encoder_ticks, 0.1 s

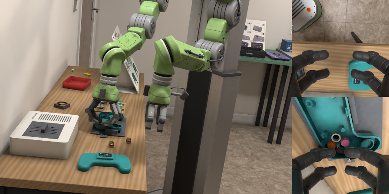R joints -34 -3 43 42 157 84 62, 471 75 831, 16 12 -98, -62 79 0, 13, tips 18 -15 131, 18 15 130, -18 15 131, -18 -15 131. L joints 20 -11 28 88 137 129 -11, 428 307 904, 5 -4 -100, 58 81 -1, 38, tips 18 27 131, 18 -27 130, -18 -27 130, -18 27 130. Torso joints 842. Base. Camera 1200 1224 1380, -59 -75 -30, -80 59 11
1655,2015,2536,2528,3830,3002,2755,13,18,-15,131,18,15,130,-18,15,131,-18,-15,131,2272,1918,2367,3051,3608,3515,1926,38,18,27,131,18,-27,130,-18,-27,130,-18,27,130,842,0,0,2048

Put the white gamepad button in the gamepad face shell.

1656,2007,2548,2536,3825,3016,2749,17,18,-17,131,18,17,130,-18,17,130,-18,-17,130,2272,1918,2367,3051,3608,3515,1926,38,18,27,131,18,-27,130,-18,-27,130,-18,27,130,842,0,0,2048
